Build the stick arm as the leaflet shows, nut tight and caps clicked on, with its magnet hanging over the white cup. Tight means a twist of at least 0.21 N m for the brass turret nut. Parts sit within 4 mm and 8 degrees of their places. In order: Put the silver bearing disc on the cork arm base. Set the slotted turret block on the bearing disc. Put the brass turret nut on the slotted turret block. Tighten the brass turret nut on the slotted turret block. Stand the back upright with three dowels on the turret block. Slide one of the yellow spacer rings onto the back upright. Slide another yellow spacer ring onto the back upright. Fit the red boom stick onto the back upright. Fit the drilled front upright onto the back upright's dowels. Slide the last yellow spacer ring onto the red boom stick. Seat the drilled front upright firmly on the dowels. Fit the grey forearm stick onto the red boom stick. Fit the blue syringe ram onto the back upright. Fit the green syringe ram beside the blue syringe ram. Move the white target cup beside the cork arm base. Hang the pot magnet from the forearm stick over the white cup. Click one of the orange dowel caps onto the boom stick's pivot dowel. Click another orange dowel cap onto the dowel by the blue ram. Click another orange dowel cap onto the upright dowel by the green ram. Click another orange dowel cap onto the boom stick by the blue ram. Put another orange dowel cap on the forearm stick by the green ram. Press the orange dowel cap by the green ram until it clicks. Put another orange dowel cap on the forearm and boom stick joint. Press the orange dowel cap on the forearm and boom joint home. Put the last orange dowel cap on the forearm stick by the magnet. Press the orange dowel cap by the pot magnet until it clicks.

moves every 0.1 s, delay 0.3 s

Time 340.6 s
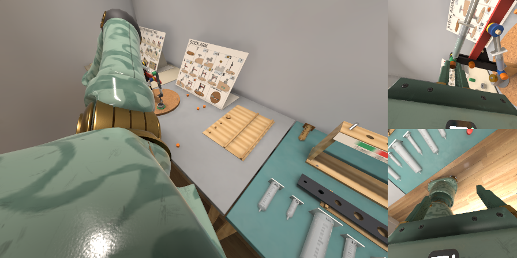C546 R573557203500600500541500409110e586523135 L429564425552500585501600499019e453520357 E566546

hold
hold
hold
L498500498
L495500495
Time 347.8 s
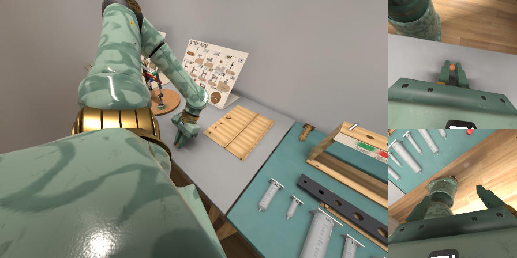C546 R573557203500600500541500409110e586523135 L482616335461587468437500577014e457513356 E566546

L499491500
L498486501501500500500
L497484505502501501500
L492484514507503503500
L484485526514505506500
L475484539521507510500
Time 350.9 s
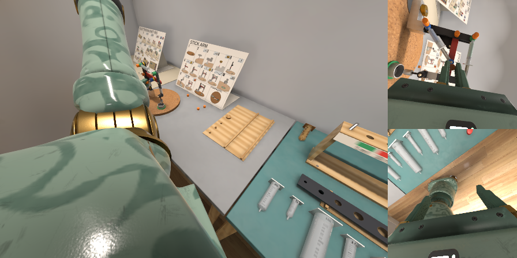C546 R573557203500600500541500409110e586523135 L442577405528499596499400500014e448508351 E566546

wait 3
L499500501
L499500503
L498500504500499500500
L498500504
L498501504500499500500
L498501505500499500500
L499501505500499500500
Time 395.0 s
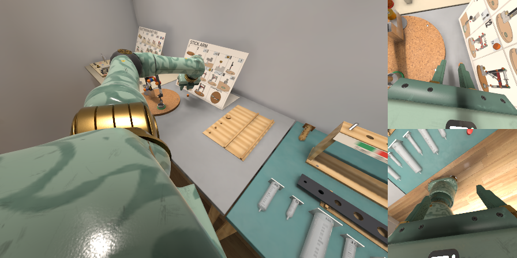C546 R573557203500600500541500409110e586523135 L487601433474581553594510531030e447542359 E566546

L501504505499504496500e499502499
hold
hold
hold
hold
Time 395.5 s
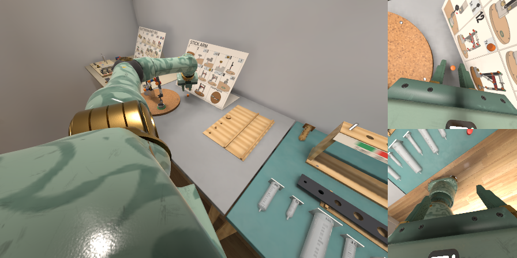C546 R573557203500600500541500409110e586523135 L490606439492587549598500517030e447548359 E566546

hold
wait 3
L503506499501500500500
L507513498501501500500
L505516499
L501514500
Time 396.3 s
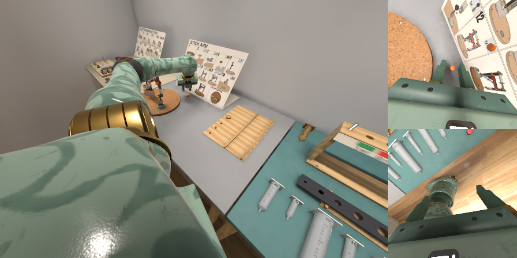C546 R573557203500600500541500409110e586523135 L490606439492587549598500517030e447548359 E566546

L500511500
L500508499
L499506500
L499503500
L500501500
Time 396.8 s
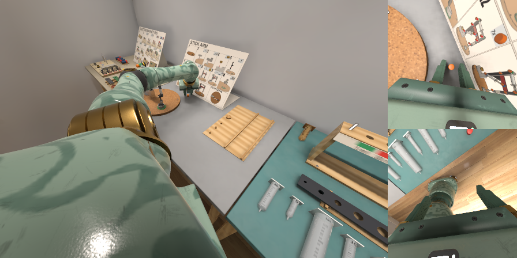C546 R573557203500600500541500409110e586523135 L492614439492586550599499517030e448556358 E566546

hold
hold
L500500499500500500470
hold
L499499500
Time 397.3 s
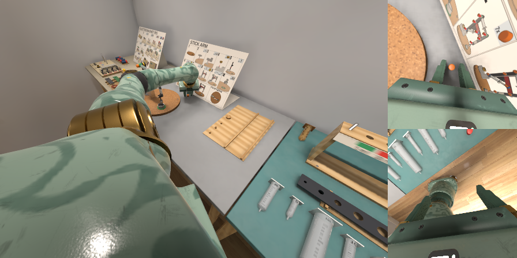C546 R573557203500600500541500409110e586523135 L491615439492586550599500517030e448557358 E566546

hold
hold
hold
L500496500
L500491499
L500485498
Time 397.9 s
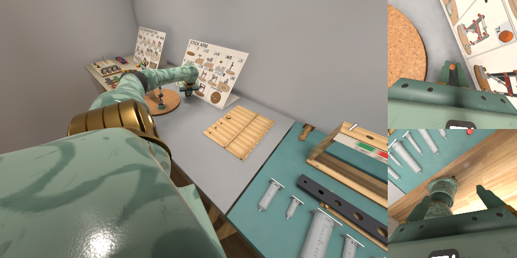C546 R573557203500600500541500409110e586523135 L491615439492586550599500517014e448557358 E566546

L499483498501501501500
L498487498502504505500
L497491498503507510500
L497493497505508513500
L497493497505509514500
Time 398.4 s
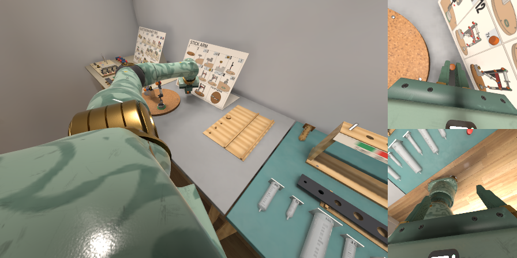C546 R573557203500600500541500409110e586523135 L491609438491586551599501515014e447551359 E566546

L497493496505511515500
L497494494505511516500
L497494493506512517500
L497494492506513518500
L497494491506515520500
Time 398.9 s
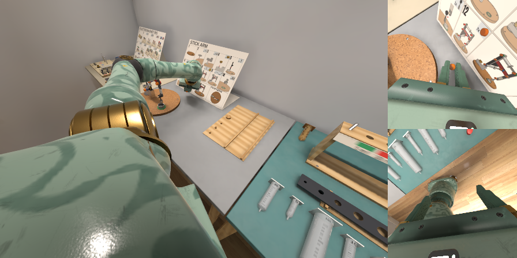C546 R573557203500600500541500409110e586523135 L490605437480577561597526499014e446546359 E566546

L496494490506516521500
L495493488507517523500
L495492487507519524500
L494492485507520525500
L492493484507520526500
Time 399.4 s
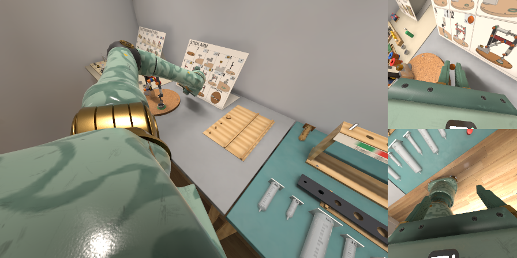C546 R573557203500600500541500409110e586523135 L488602432473559576577561480014e447537359 E566546

L491493483506521527500
L491492482506521526500
L490492480506521526500
L489492479505521526500
L488492478505521526500
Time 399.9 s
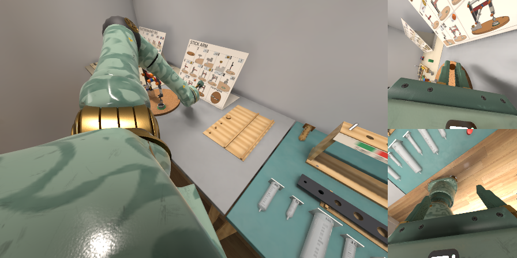C546 R573557203500600500541500409110e586523135 L484599423483536592528591469014e451523358 E566546

L488492477505522525500
L488491476505522525500
L488492475505522525500
L488492474505522525500
L487492474505523525500
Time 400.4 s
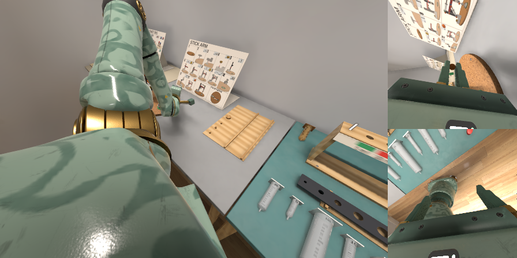C546 R573557203500600500541500409110e586523135 L478594410508524597470593479014e458512356 E566546

L485493474505523525500
L483494476506523525500
L480496479506522525500
L476497483506522526500
L471499490506522526500
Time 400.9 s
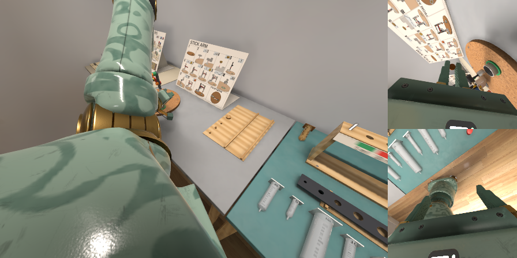C546 R573557203500600500541500409110e586523135 L471591396537527589427568510014e467506354 E566546

L468501498506522526500
L470503506506521524500
L474504511506519520500
L481504514506517516500
L488504514505514512500
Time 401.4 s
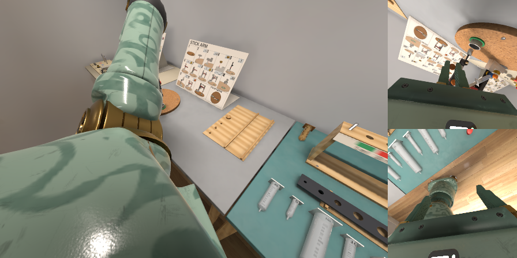C546 R573557203500600500541500409110e586523135 L458590390554539574416529546014e472512357 E566546

L494503511503510508500
L498501507502506504500
hold
L500500501501501501500
hold
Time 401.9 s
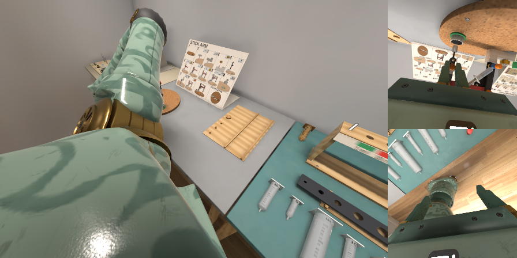C546 R573557203500600500541500409110e586523135 L449592397563549560430501572014e470520360 E566546

hold
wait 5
L501504501501500498500
L503508502503499497500
L503511503504499497500
L503510503503499497500
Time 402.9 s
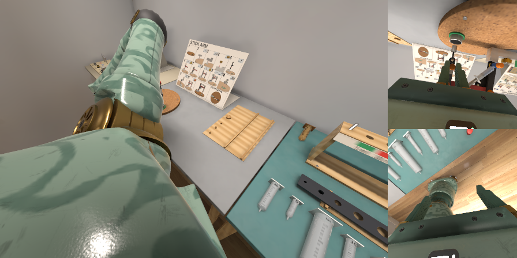C546 R573557203500600500541500409110e586523135 L449592397563549560432499573014e470520360 E566546

hold
L500501500
hold
L500500500
hold
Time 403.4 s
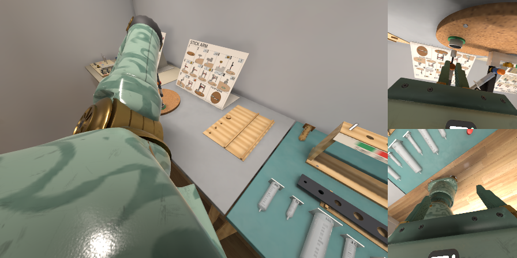C546 R573557203500600500541500409110e586523135 L451597399565543563431500572014e466523360 E566546

L501500502
L503499503
L503499503
L503500502
L502500501e505503501
L502499501
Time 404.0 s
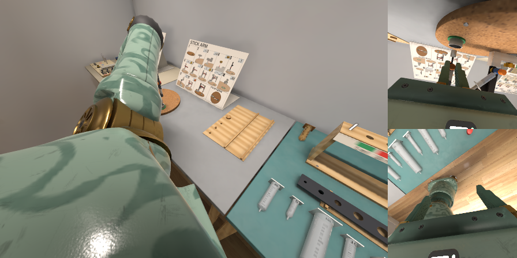C546 R573557203500600500541500409110e586523135 L452597400565543563431500572014e467523361 E566546

L502499501501501500500
L501499501
L500499502
L500500502
L501500501
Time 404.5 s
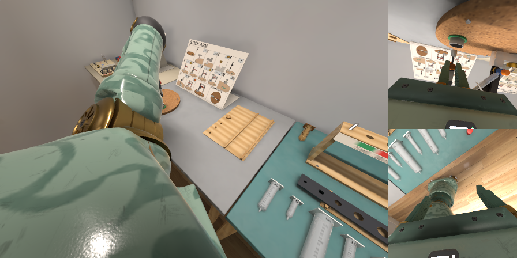C546 R573557203500600500541500409110e586523135 L453597401565543562431499573014e469523361 E566546

L501500501
L501500501
L501499501
L501499501
hold
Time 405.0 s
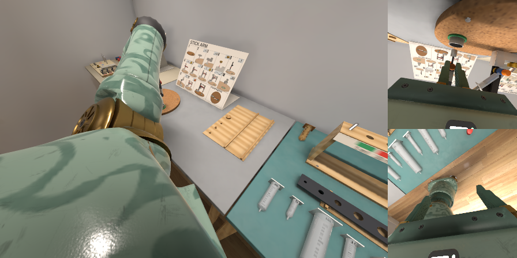C546 R573557203500600500541500409110e586523135 L454597401565543562431499573014e469523361 E566546

hold
L500499500
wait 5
L500500500500500500508
hold
L500499500500500500510
L499499500500500500508
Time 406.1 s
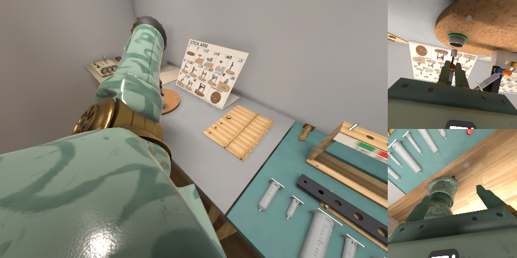C546 R573557203500600500541500409110e586523135 L454597402565543562431499573014e469523361 E566546

hold
hold
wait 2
L500500499
hold
hold
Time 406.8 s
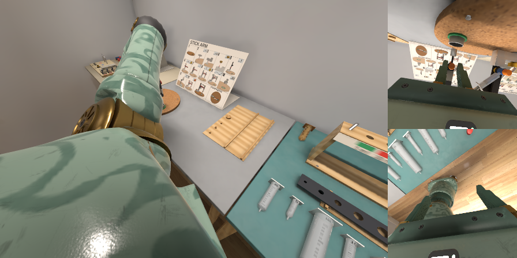C546 R573557203500600500541500409110e586523135 L454597402565543562431499573022e469523361 E566546

hold
L497499498
L494499495
L492499491
L490497489500498500500
L490492488503493503500
L492487488506488506534
L499482490510485507500
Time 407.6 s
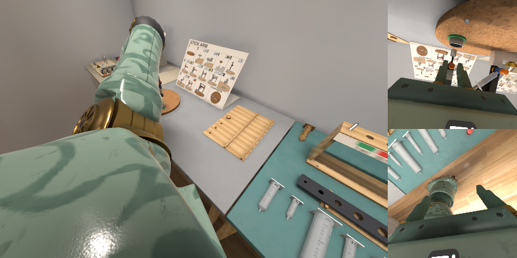C546 R573557203500600500541500409110e586523135 L452597400565543562431499573022e468523361 E566546

L505481494513483508500
L509486501516480509500
L512492506518478509500
L513499510515474509500
L511503512511469506500
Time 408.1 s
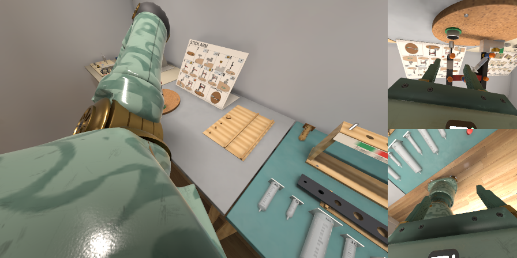C546 R573557203500600500541500409110e586523135 L450589394544539581417482554056e474516359 E566546

L509502509506467500500e518489493
L507501504502467494500e519485490
L504505499499467488500e510485491
L501509495498468484500
L500510496500471483500
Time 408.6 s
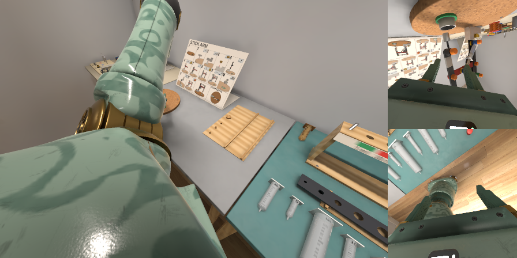C546 R573557203500600500541500409110e586523135 L456588399492520598407464500056e482509355 E566546

L501509499502474483500e487497500
L501507502502478485500e478499502
L500505503502482489500e485501502
L500502503502488493500e493503502
L500501502502493496500
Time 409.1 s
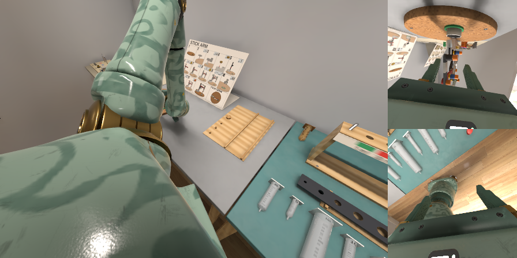C546 R573557203500600500541500409110e586523135 L457593398447530580415489448056e482504353 E566546

L500500501501496498500
hold
hold
hold
hold
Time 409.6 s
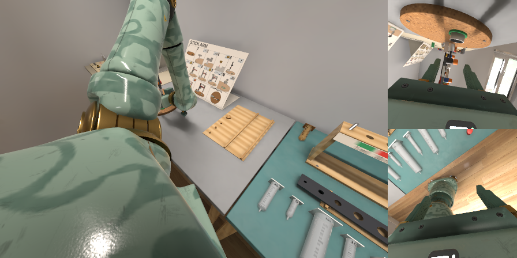C546 R573557203500600500541500409110e586523135 L458594399436535568428501431056e478505353 E566546

L499499499
L498499499
hold
hold
hold
hold
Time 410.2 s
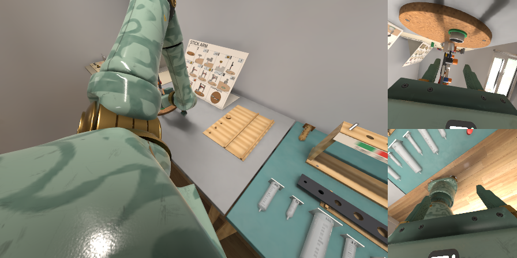C546 R573557203500600500541500409110e586523135 L457594399436535568428501431056e478505353 E566546

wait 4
L495503507
L491506514
L491506514
L493504509500501500463
L494502503
L495501499501500500500
hold
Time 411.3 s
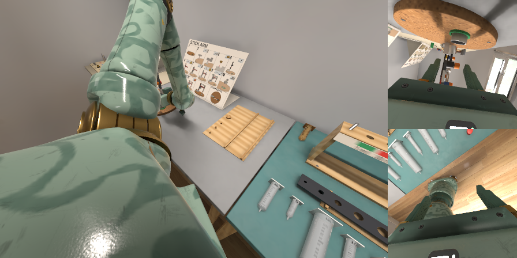C546 R573557203500600500541500409110e586523135 L455596403435535568428501431056e476507355 E566546

L498501500
hold
hold
hold
hold
L499500500499500500522
